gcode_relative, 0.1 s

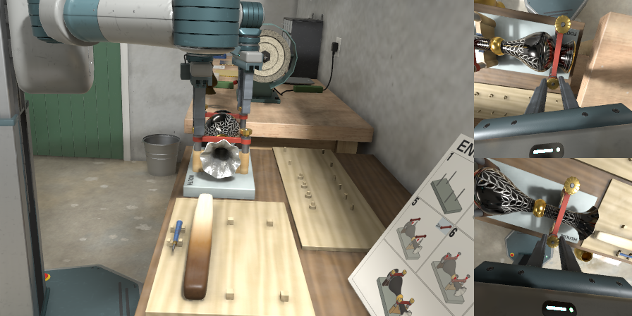R 385 -254 941, 1 0 -100, -10 -100 0, 29. L 553 -80 952, 0 0 -100, -5 100 0, 29. Base. Camera 180 -1302 1237, 27 91 -33, 96 -26 5

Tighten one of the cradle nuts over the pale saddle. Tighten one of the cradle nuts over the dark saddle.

T1 G91 G1 X0.0 Y0.0 Z0.0 A-0.1 B0.1 C-11.6 S0.0
T2 G91 G1 X0.0 Y0.0 Z0.0 A0.0 B0.1 C-11.8 S0.5
